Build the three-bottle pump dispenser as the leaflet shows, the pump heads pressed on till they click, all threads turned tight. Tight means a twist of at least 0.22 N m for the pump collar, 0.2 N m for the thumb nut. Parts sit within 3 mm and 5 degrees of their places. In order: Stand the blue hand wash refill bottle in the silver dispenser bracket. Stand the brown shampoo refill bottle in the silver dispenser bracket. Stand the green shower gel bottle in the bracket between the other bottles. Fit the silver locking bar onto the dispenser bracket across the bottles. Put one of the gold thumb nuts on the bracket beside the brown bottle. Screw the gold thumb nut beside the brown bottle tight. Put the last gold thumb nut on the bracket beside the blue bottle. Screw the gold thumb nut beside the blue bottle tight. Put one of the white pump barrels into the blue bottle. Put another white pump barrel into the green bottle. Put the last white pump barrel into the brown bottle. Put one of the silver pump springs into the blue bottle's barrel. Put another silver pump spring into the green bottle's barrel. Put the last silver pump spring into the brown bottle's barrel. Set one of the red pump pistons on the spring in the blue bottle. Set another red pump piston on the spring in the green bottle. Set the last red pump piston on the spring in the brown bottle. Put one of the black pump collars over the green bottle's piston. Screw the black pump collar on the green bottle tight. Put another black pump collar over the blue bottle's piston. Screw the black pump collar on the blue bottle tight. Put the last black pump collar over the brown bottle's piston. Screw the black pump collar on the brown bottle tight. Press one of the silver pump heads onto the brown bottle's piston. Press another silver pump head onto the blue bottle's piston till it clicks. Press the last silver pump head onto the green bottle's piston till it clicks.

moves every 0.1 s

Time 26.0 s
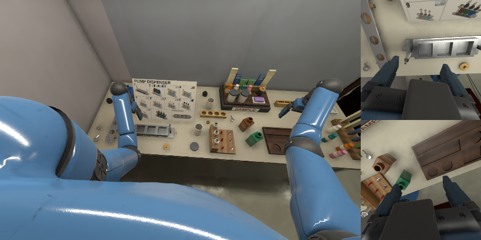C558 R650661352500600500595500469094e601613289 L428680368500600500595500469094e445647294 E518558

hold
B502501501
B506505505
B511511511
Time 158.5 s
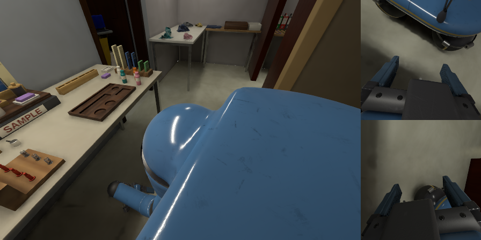C541 R448733340556580521582443499094e482656295 L406735222560580507512499401094e437650194 E425541

R509499519528530508500
R509498519528530509500
R508498519528529510500
R508498518528528510500
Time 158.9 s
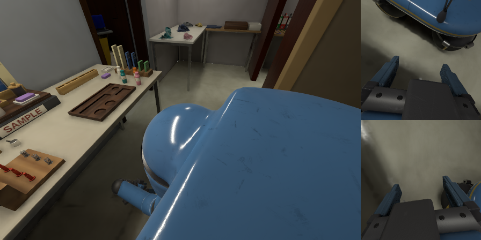C541 R452733349556577530575468442094e484656295 L406735222560580507512499401094e437650194 E425541

R507498516525525510500
R506499514521521509500
R505499511516516507500
R504499507511511505500
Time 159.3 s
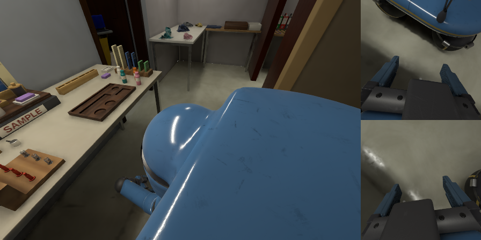C541 R455732354556575535556496417094e484656296 L406735222560580507512499401094e437650194 E425541

R502499504506506503500
hold
hold
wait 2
R500500499
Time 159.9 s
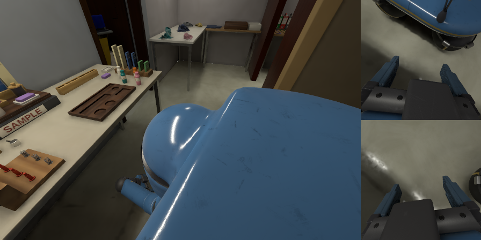C541 R455732355556574536554500416094e485656296 L406735222560580507512499401094e437650194 E425541

hold
R500500499
hold
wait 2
R495498485494494501460 L499501501494493502460
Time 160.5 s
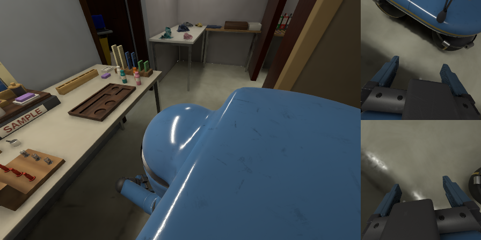C541 R455732354556575536555499416094e485656295 L406735222559580507513498401094e437650194 E425541

R489496469486488503460 L497502502488484505460
R483494455480482506460 L495502502484476508460
R478492446477477508500 L494502503481470510460
R477492440477473509500 L494503504481466510469
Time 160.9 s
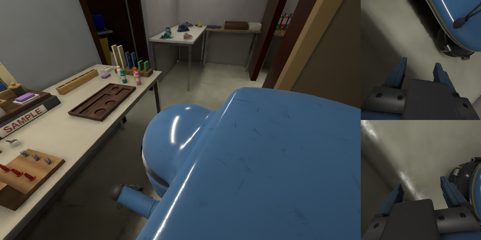C541 R447729333538589526578484439077e494658289 L403736224546589505551478417055e443653193 E425541

R476492438477472510460 L493503503482465510500
R476491438479471512500 L493503503483464510500
R476490440481471513500 L493503503485463511500
R478491445484473513500 L493502504487463511500
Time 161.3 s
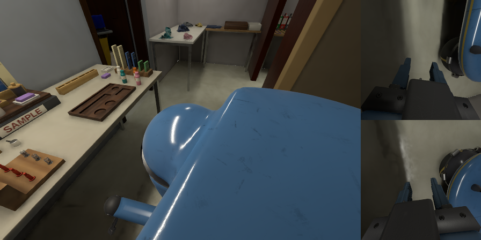C541 R436725307514599510598488484044e505659284 L400738225528596503590475463044e451655191 E425541

R481493452488477512500 L493502504489462511500
R486494465492483509500 L493502503490462512500
R491496477494488506500 L494502503492462512500
R495498488 L494501503495465510500
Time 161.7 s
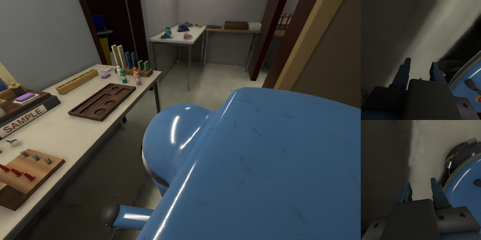C541 R431723294501600501600498507044e510658284 L398739226511599501598489515044e458657189 E425541

R498499496499498501500 L495501503497470509500
L496501502498478507500
L498501501499486504500
L499500500500493502500
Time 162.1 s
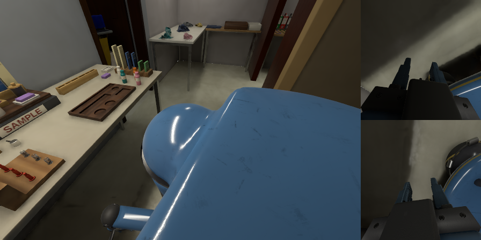C541 R431723293501600500600499509044e510658284 L396739227500600500587500549044e461658188 E425541

hold
L500500500
hold
E502501
E514503
E536507
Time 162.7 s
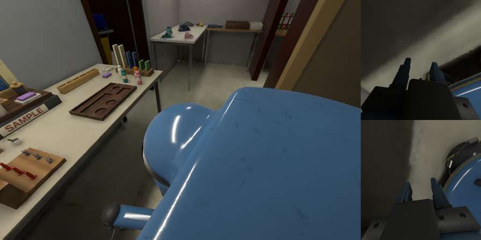C541 R432723294501600500600499507044e511658284 L396739229500600500588500548044e461658189 E426541

E566512
E596518
E622522
E642526
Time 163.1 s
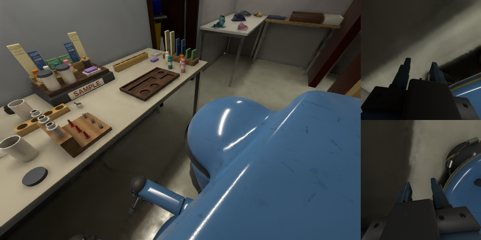C545 R459722315501600500596499471044e529657277 L402738267500600500599500514044e449656206 E447545

E655528
E660530
E656529
E645527
